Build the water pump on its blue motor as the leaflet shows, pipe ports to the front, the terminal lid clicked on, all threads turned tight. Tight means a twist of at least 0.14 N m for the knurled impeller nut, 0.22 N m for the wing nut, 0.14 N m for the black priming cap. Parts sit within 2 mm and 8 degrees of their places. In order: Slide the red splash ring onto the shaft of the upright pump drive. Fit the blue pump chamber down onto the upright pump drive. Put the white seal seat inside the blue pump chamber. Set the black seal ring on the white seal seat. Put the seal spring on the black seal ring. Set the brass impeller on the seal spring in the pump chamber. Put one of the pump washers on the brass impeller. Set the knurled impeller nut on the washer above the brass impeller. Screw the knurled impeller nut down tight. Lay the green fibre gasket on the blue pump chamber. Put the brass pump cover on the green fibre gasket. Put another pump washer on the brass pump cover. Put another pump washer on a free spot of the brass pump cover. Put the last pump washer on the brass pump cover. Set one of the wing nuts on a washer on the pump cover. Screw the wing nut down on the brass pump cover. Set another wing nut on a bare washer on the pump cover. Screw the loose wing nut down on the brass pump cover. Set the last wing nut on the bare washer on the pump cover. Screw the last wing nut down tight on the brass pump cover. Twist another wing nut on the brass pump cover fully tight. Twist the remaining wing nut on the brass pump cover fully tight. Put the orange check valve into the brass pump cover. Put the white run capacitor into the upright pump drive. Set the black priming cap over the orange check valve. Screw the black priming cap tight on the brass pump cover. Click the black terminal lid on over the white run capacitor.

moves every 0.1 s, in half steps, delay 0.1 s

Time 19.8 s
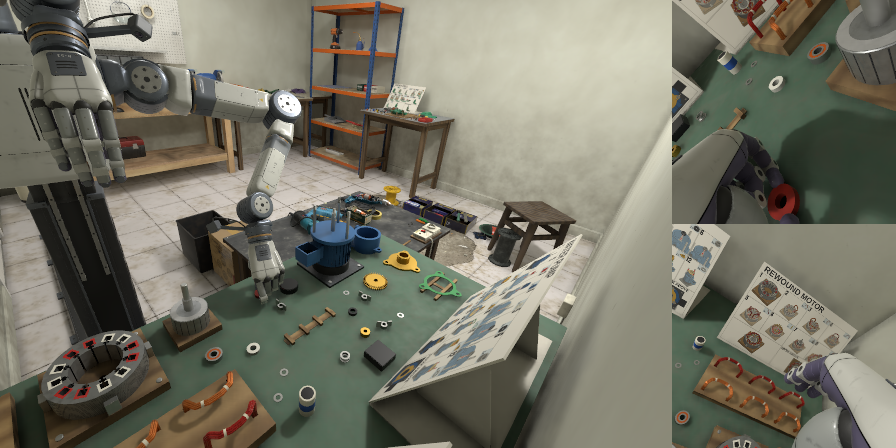C528 R422535359501600500559500420096t515488623i521606624m504606625r487607622l472604602e338455344 L461632402500600500460500591014t518474607i518434608m506456565r490459558l479459553e462536492

L510430500500484500500
L518414503502474500500
L534400509500468500500
L547398514500464500500
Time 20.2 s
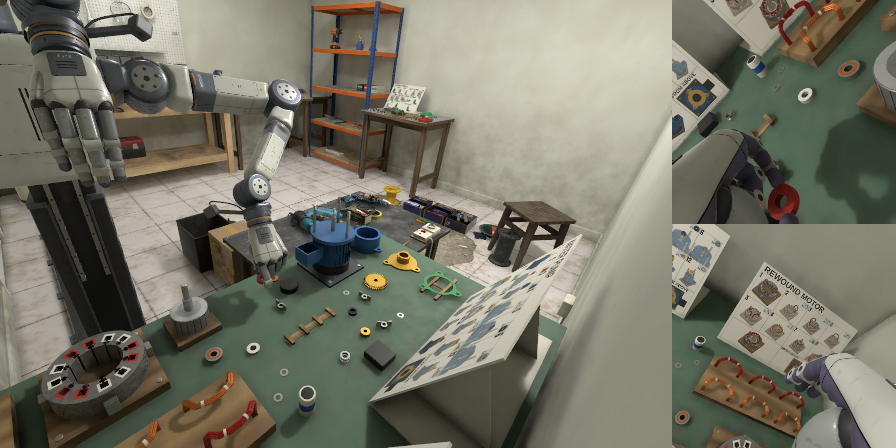C528 R422535359501600500559500419096t515488623i521606624m504606625r487607622l472604602e338455344 L465616403500600500446500584014t518474606i518434608m506456564r490458558l478459552e461526495

L563402523500462500500
L571408529500462502500
L578416539500462502500
L582422547500462500500
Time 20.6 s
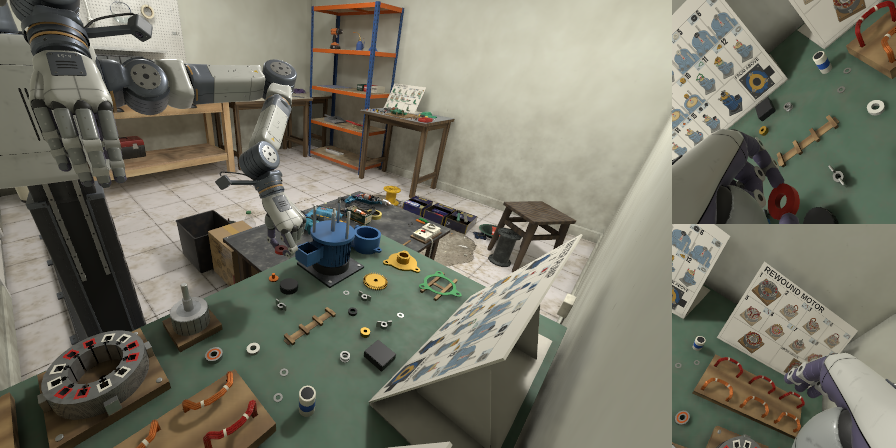C528 R422535359501600500559500420096t515488623i521606624m504606625r487607622l472604602e338455344 L478597408499600500426500567014t518474607i518434608m506456564r490458558l478459552e457514501

L582432557502462500500
L583438566502462500500
L579450573500464500500e467458525
L573460579500466498500
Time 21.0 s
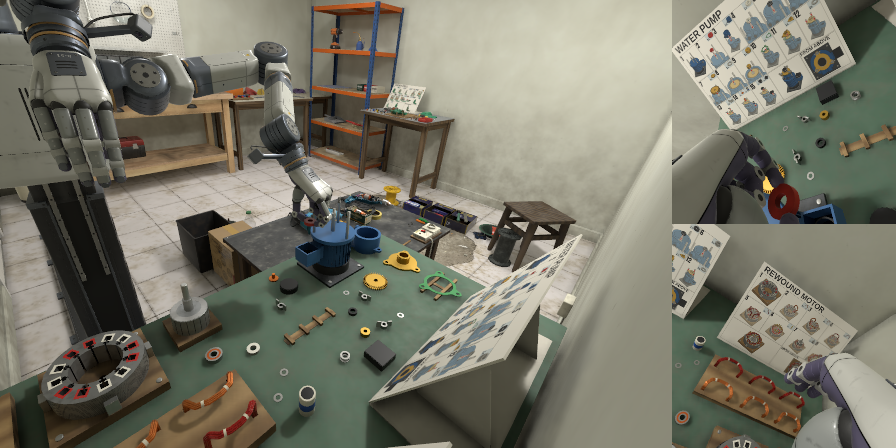C528 R422535359501600500559500420096t515488623i521606624m504606625r487607622l472604602e338455344 L494585421499600500412499547014t518474607i518434608m506456564r490458558l478459552e451503506

L559474579500468500500
L547488570500472500500
L530508549500480500500
L517520529500488498500
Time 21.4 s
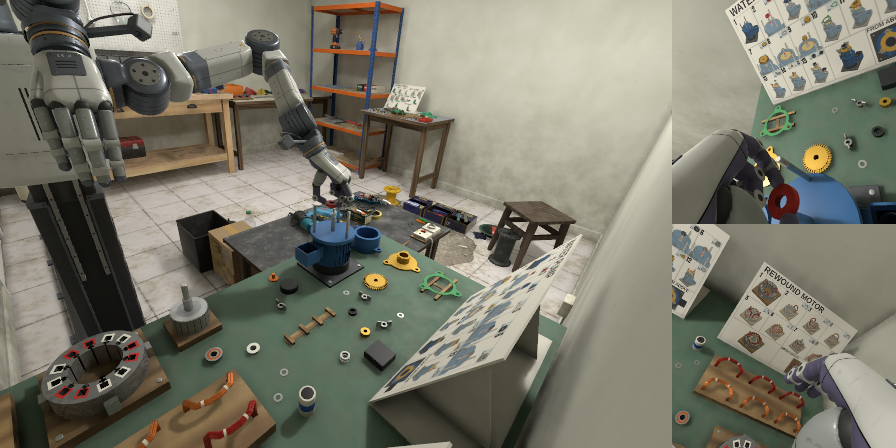C528 R422535359501600500559500420096t515488623i521606624m504606625r487607622l472604602e338455344 L504582434499600499404500529014t518474607i518434608m506456564r490458558l478459552e447498509

L507518514502494500500
hold
hold
hold
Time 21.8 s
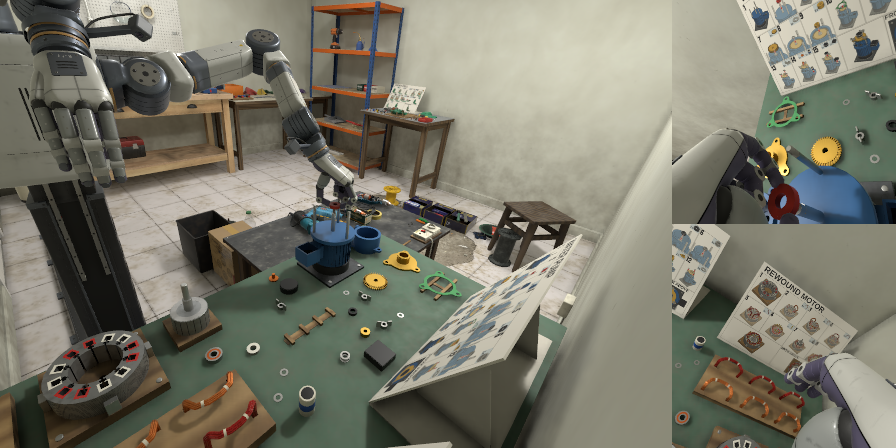C528 R422535359501600500559500420096t515488623i521606624m504606625r487607622l472604602e338455344 L505584436499600500404499527014t518474607i518434608m506456564r490458558l478459552e447498509

L498500500
hold
L498502500
L498506500
L498508500
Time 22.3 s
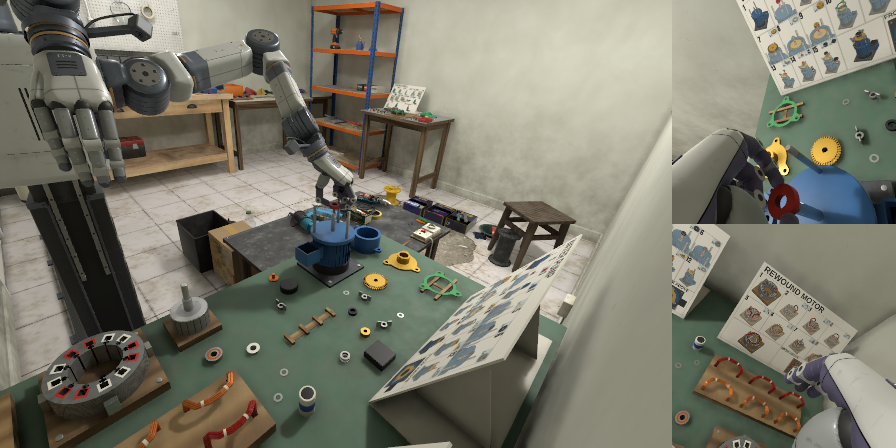C528 R422535359501600500559500420096t515488623i521606624m504606625r487607622l472604602e338455344 L504585436499600500404499527014t518474607i518434608m506456564r490458558l478459552e447498509

L500512500
L502514500
L500516500
L500514500t499498499i501506497r500499500
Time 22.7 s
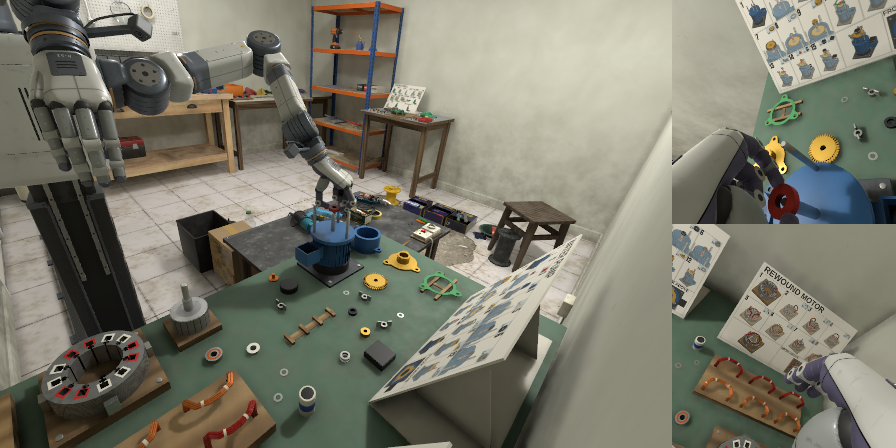C528 R422535359501600500559500420096t515488623i521606624m504606625r487607622l472604602e338455344 L504587436499600500404499527014t518474607i518434608m506456564r490458558l478459552e448499509

L500514500
hold
L500504500
hold
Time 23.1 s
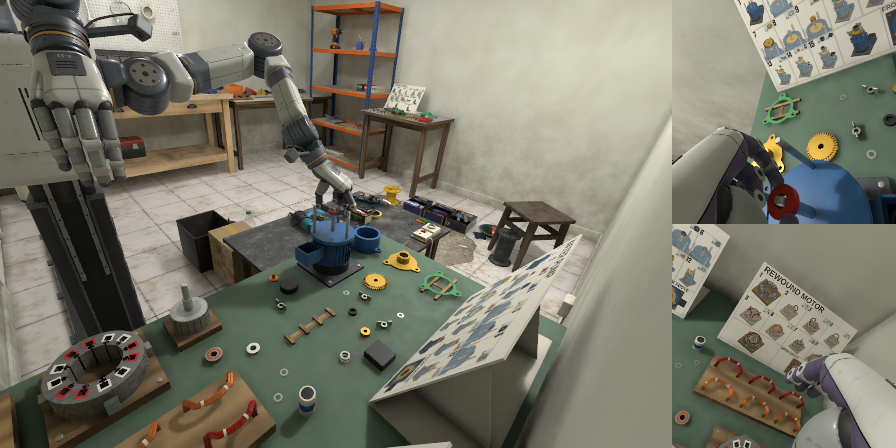C528 R422535359501600500559500420096t515488623i521606624m504606625r487607622l472604602e338455344 L504589436499600500404499527014t517474607i518434608m506456564r490458558l478459552e448500508

hold
Lt499499500i500503499
Lt501500500i500501500
Lt500502500i500498500
Lt500505500i500496500
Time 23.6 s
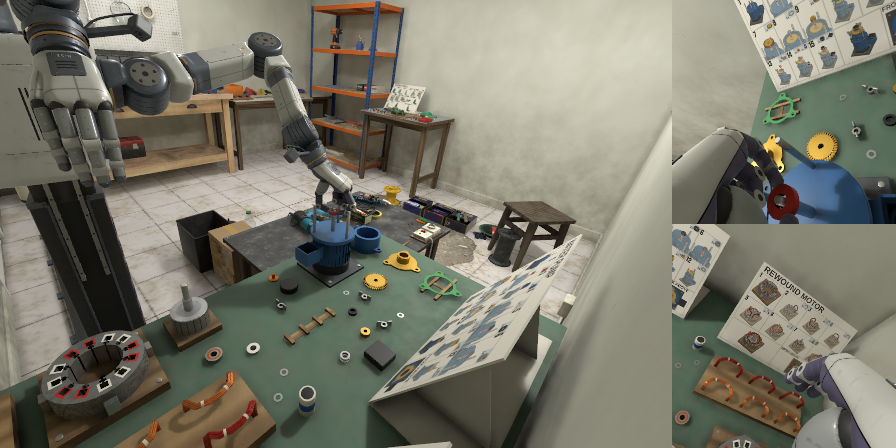C528 R422535359501600500559500420096t515488623i521606624m504606625r487607622l472604602e338455344 L504589436499600500404499527015t518474607i517433608m506456564r490458558l478459552e448500508

Lt498507500i499492500m500501503r500500502l500500502
Lt499505500m500501506l500500503
Li499496500m500500506r500503504l500500503
Lt500500499i500500499m500500506r500502504l500500503
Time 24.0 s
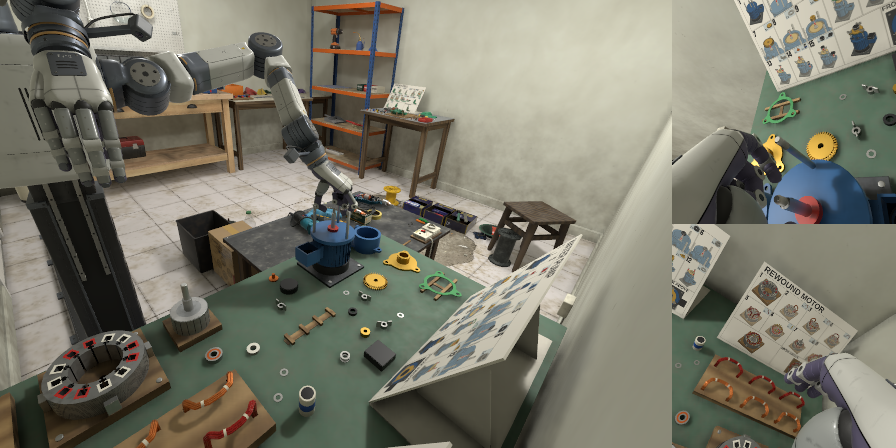C528 R422535359501600500559500420096t515488623i521606624m504606625r487607622l472604602e338455344 L504589436499600500404499527025t516481607i517426608m506457568r490458560l478459555e448500508

Lm500500504r500502504l501502503
Lt500499500m500500503l501502503
Lm500500502r500500502l501501503
Lr500500502
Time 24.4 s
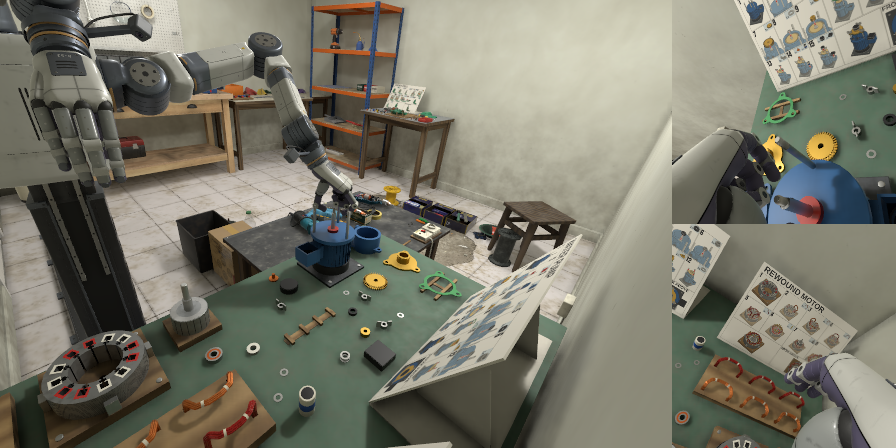C528 R422535359501600500559500420096t515488623i521606624m504606625r487607622l472604602e338455344 L504589436499600500404499527024t516480607i517426607m506457574r490460565l479461559e448500508

hold
Li500500501r500499501
Lt501502504i500496506m500500504
Lt501509513i501487515m499495523
Lt502521517i502476516m499472544
Lt498528512i504474510m500448544
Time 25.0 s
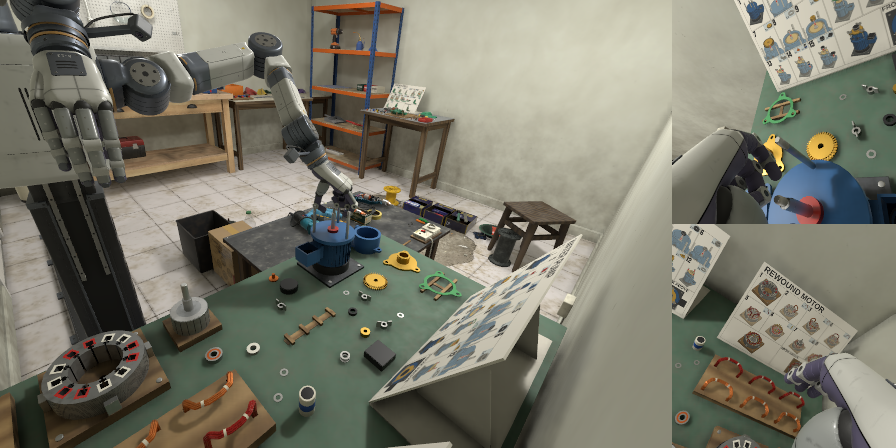C528 R422535359501600500559500419096t515488623i521606624m504606625r487607622l472604602e338455344 L504589436499600500404499527035t517486616i517416619m506456589r490460566l479461560e448500508

Lt500522504i505486503m501445526
Lt498511499i505495500m502462507
Lt499504499i503498500m501483500
hold
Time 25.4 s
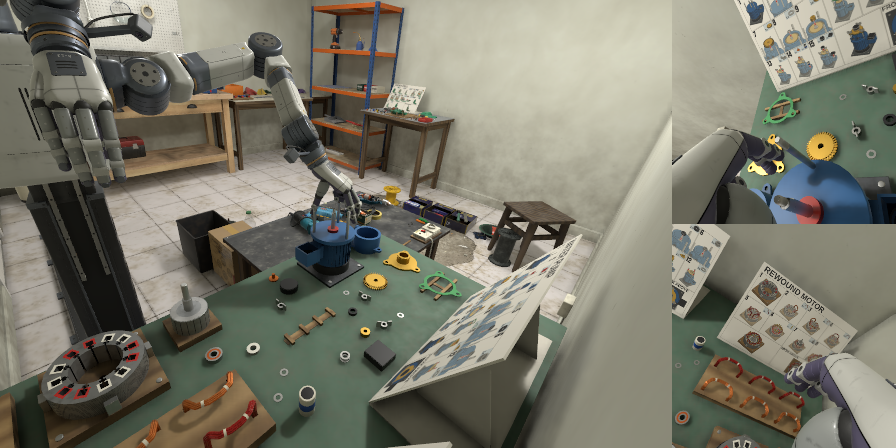C528 R422535359501600500559500420096t515488623i521606624m504606625r487607622l472604602e338455344 L504589436499600500404499527096t516511624i522397625m506397625r490460566l479461560e448500508

hold
hold
L500492500t499498500i501502500m500501500
L500480500t500494502i500504502m500504501r500500498l500500498
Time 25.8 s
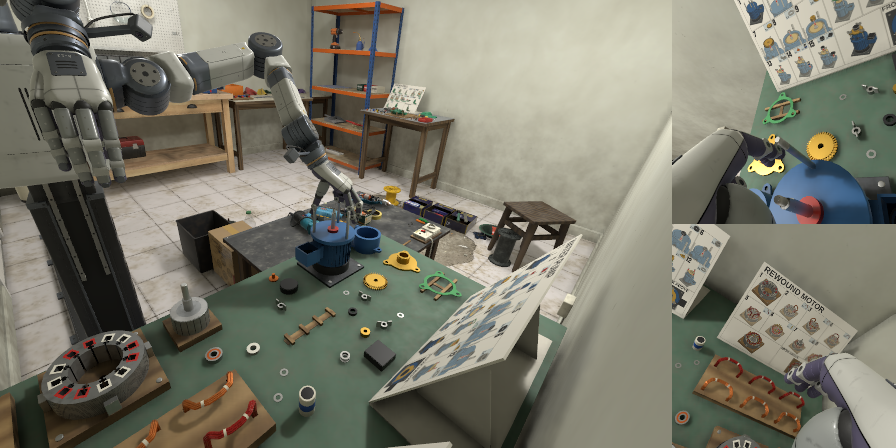C528 R422535359501600500559500420096t515488623i521606624m504606625r487607622l472604602e338455344 L504589436499600500404499527096t516512623i523395624m506394625r490460566l479461560e448500508

L500460500t500497501i500501500m500503500r500501500l500500499
L500442500t500501500i500497499m500500499l500501500
L500420500m500498499r500500501
L500412500m500498500
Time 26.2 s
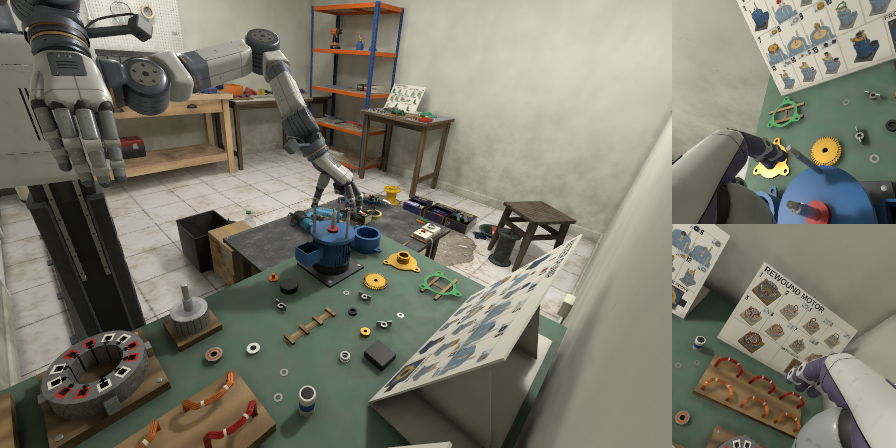C528 R422535359501600500559500419096t515488623i521606624m504606625r487607622l472604602e338455344 L504580436499600500404499527096t515509624i524396625m506396625r490460566l478461559e445496510

L500438500
L500474500
hold
L502502500
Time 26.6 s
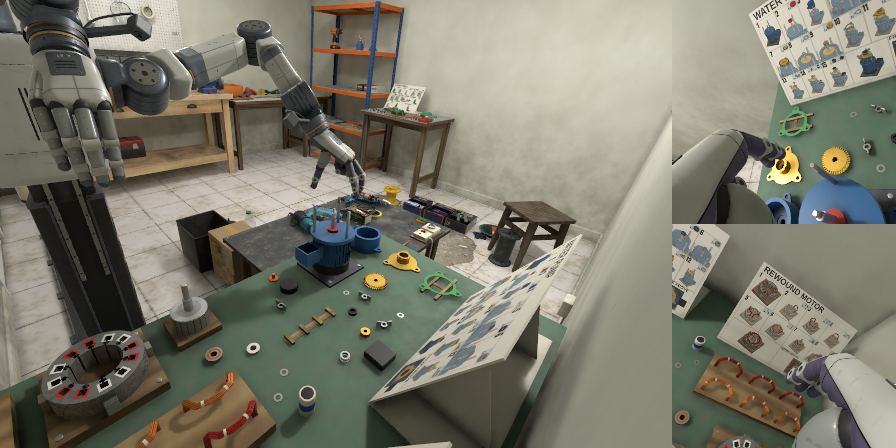C528 R422535359501600500559500419096t515488623i521606624m504606625r487607622l472604602e338455344 L504570436499600500404499527096t515511624i524395625m506395625r490460566l478461560e442493511

hold
B504500500
B515502499
B527504498
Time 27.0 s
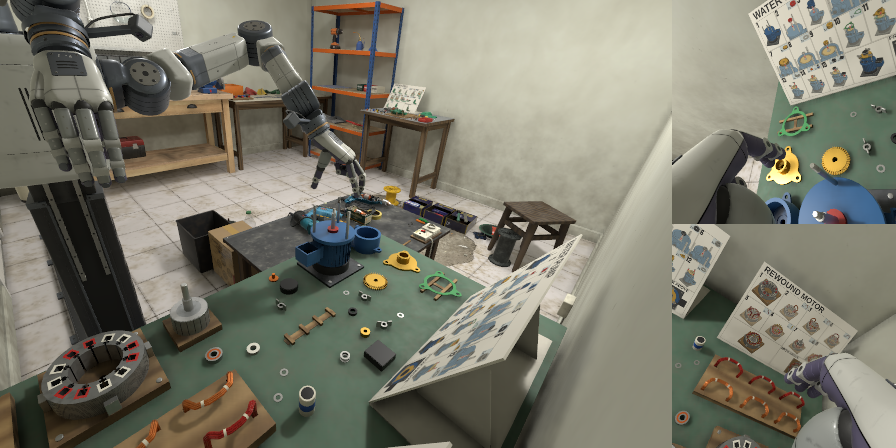C528 R422534359501600500559499419096t515488623i521606624m504606625r487607622l472604602e339455343 L504570436499600500404500527096t515511624i524395625m506395625r490460566l478461560e444493509

B531504498
B522503498
hold
hold
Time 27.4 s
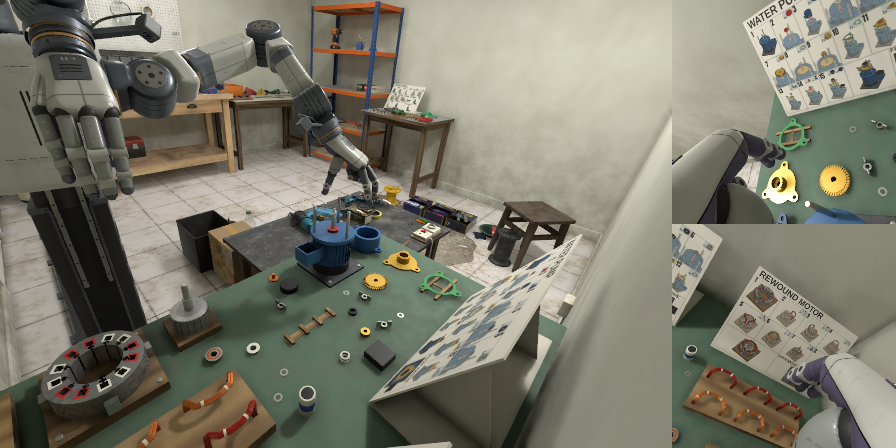C528 R431536349500600501559501419096t515488623i521606624m504606625r487607622l472604602e345455336 L513571425499600501404499527096t515511624i524395625m506395625r490460566l478461560e451493502

hold
hold
L504504494500500500500
hold
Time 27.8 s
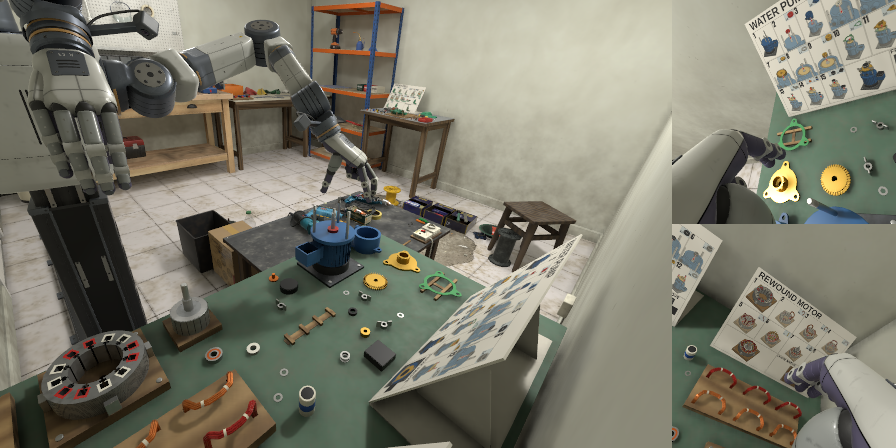C528 R428534352501600500559499419096t515488623i521606624m504606625r487607622l472604602e345455336 L511570428500600500404500527096t515511624i524395625m506395625r490460566l478461560e450493503

hold
hold
hold
hold
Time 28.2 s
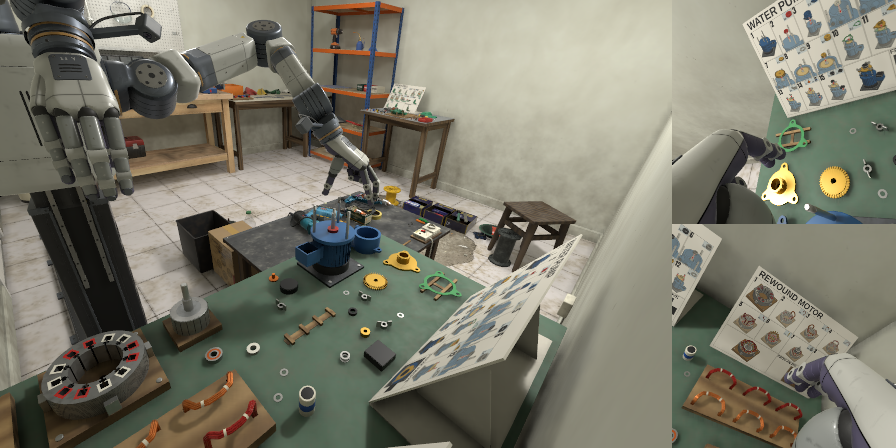C528 R429535351501600500559500419096t515488623i521606624m504606625r487607622l472604602e345455336 L511570427500600500404500527096t515511624i524395625m506395625r490460566l478461560e450493503

L504500500500502500500
L512494510502518502500
L517488527502536504500
L522492541502546504500
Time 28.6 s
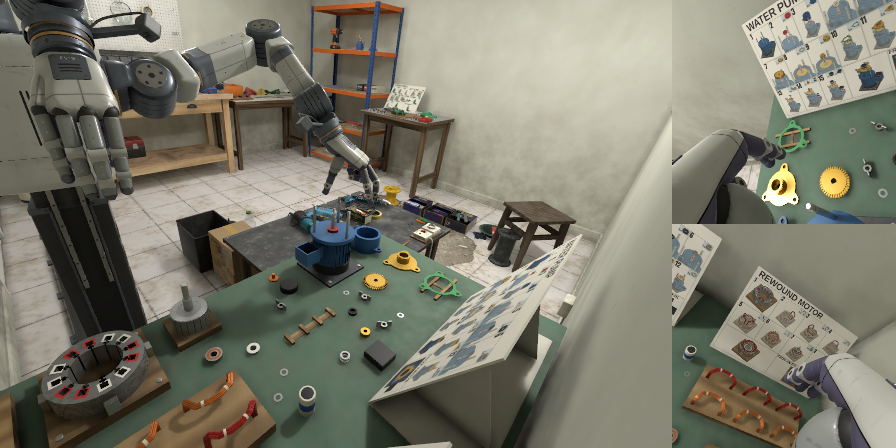C528 R430535350500600500559500419096t515488623i521606624m504606625r487607622l472604602e345455336 L513570428499600501406499534096t515511624i524395625m506395625r490460566l478461560e448490503

L524504547500550502500
L528516547500552500500e489528522
L528524547500554500500e497558528
L526530547502558502500
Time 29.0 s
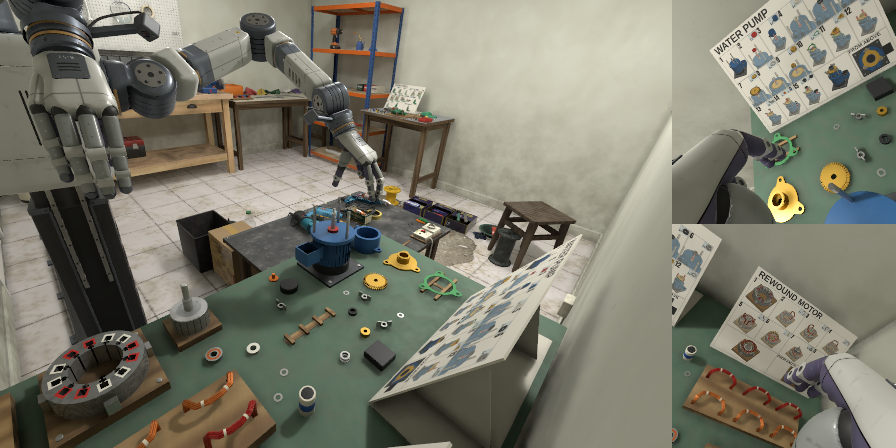C528 R429535351501600500559500419096t515488623i521606624m504606625r487607622l472604602e345455336 L518571437498600502423497563096t515511624i524395625m506395625r490460566l478461560e446494507

L526538551504564502500
L524542549504568502500
L524546545502568500500
L524548543502568500500
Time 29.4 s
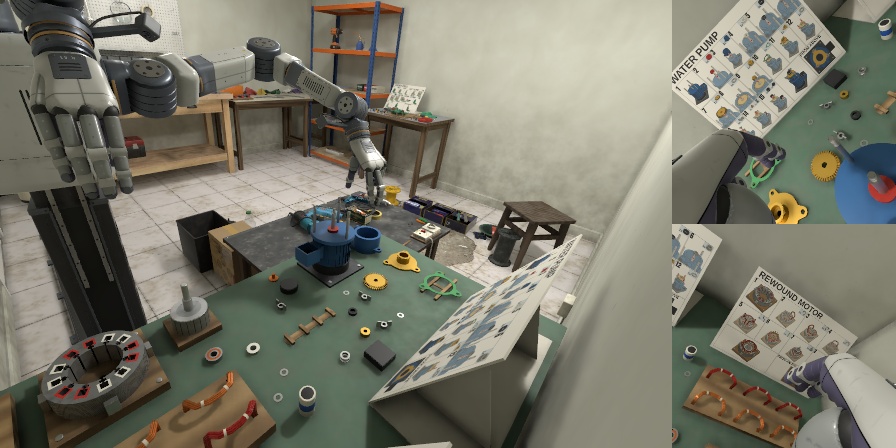C528 R429535351501600500559500419096t515488623i521606624m504606625r487607622l472604602e345455336 L522578447497600505456495590096t515511624i524395625m506395625r490460566l478461560e450507508

L524552541504568500500
L522554541504568500500
L518558537504568500500
L517562533504568498500
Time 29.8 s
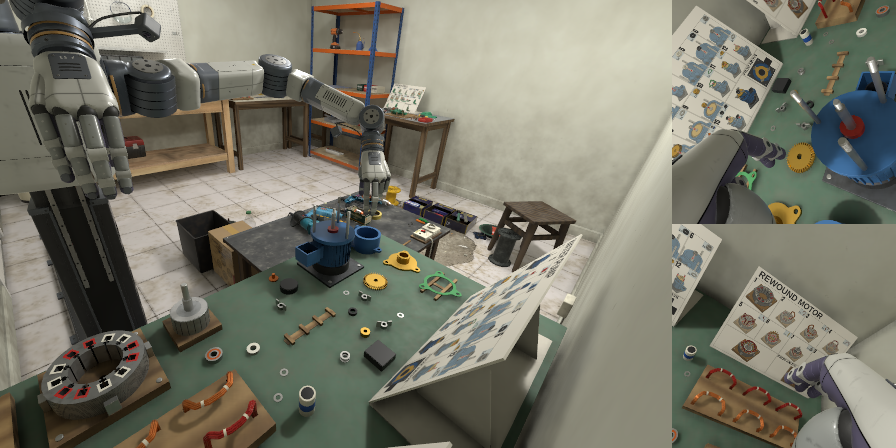C528 R429535351501600500559500419096t515488623i521606624m504606625r487607622l472604602e345455336 L527588455500600507500493600096t515511624i524395625m506395625r490460566l478461560e459515500

L517564529504568498500
L515566525504566498500
L511566520504566498500
L507566516504562498500
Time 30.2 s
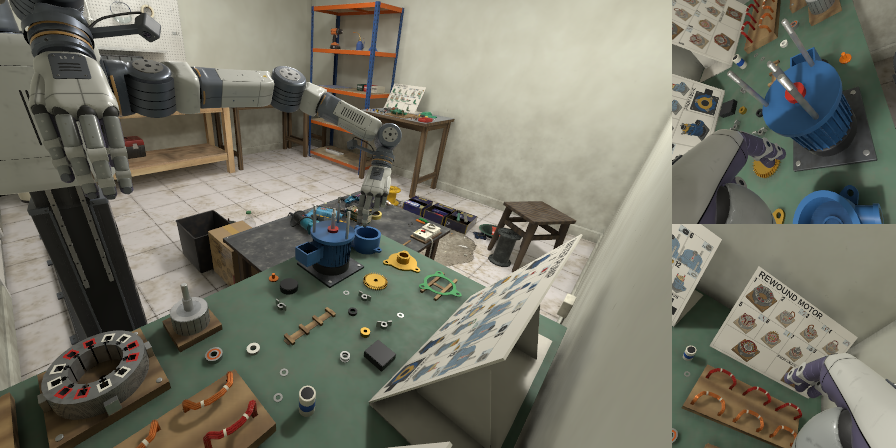C528 R429535351501600500559500419096t515488623i521606624m504606625r487607622l472604602e345455336 L530601461504600508543491590096t515511624i524395625m506395625r490460566l478461560e470523486

L506556510502548498500
L504544506502532498500
L502524502502516500500
L500508502502506500500
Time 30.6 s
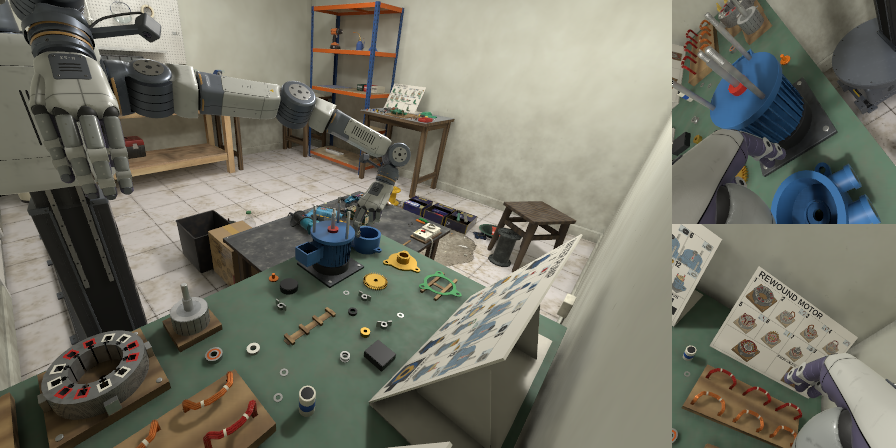C528 R429535351501600500559500419096t515488623i521606624m504606625r487607622l472604602e345455336 L531611463507599507568490573096t515511624i524395625m506395625r490460566l478461560e474530477

L500500500
hold
hold
L502512502
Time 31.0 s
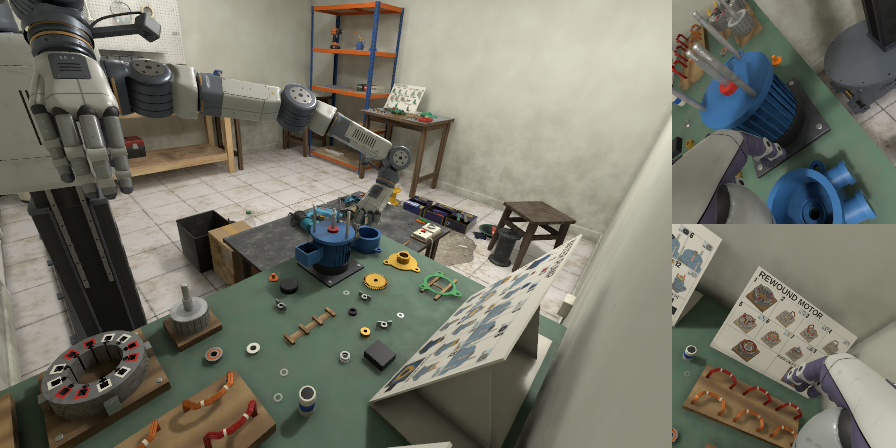C528 R429535351501600500559500419096t515488623i521606624m504606625r487607622l472604602e345455336 L531612463507599508569490572096t515511624i524395625m506395625r490460566l478461560e474530476

L502530506
L502540506
L502534504
L502522502
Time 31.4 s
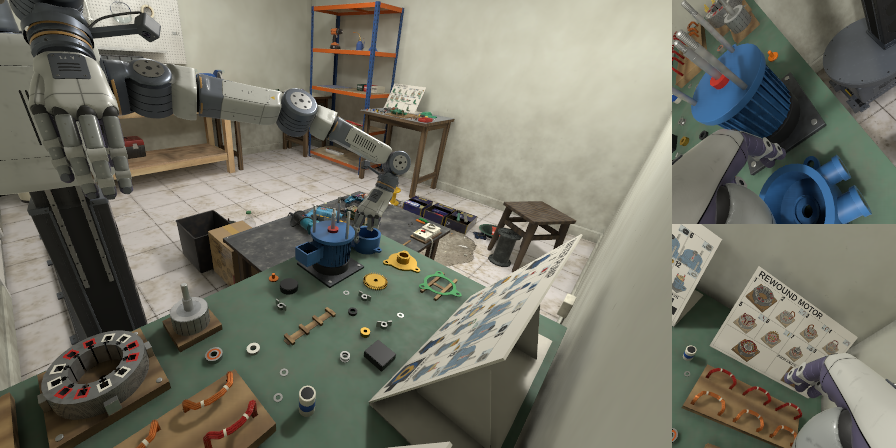C528 R429535351501600500559500419096t515488623i521606624m504606625r487607622l472604602e345455336 L532617464507599507569490572096t515511624i524395625m506395625r490460566l478461560e475535472

L502514502
L500508500
L500504500
L500502500
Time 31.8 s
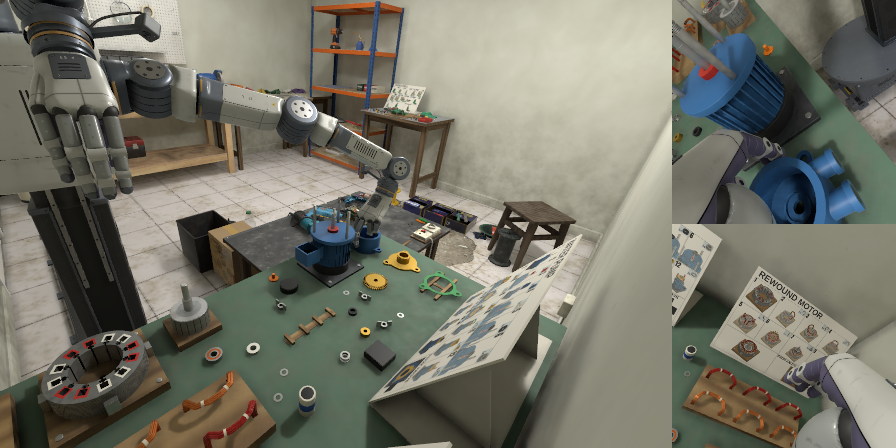C528 R429535351501600500559500419096t515488623i521606624m504606625r487607622l472604602e345455336 L532620464507599507569490572096t515511624i524395625m506395625r490460566l478461560e476537471

hold
hold
Lt500496501i500506501m500505500
hold
Lt500493501i500506500m500505500
